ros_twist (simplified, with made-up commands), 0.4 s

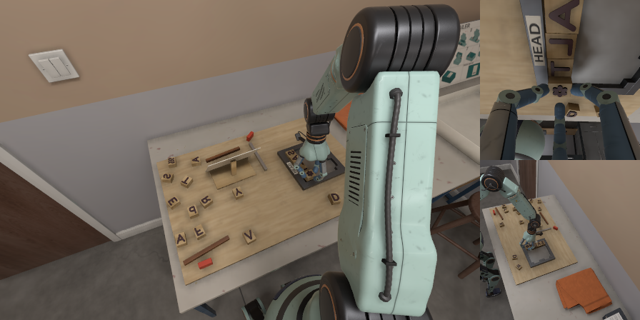R 342 -234 61, -28 -1 -96, -45 -88 14, 33, tips 0 -28 146, 23 14 147, -17 10 144. Base. Camera 41 180 711, 56 -25 -79, -40 -92 0

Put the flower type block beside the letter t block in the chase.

twist: {linear: {x: 0.002, y: 0.000, z: -0.026}, angular: {x: 0.00, y: 0.00, z: 0.00}}
gripper: {position: 0.019}
thumb: {thumb_x: 0.000, thumb_y: 0.000, thumb_z: 0.000}
index: {index_x: 0.000, index_y: 0.000, index_z: 0.000}
middle: {middle_x: 0.000, middle_y: 0.000, middle_z: 0.000}
cmd_vel: {linear: {x: 0.000, y: 0.000}, angular: {z: 0.000}}
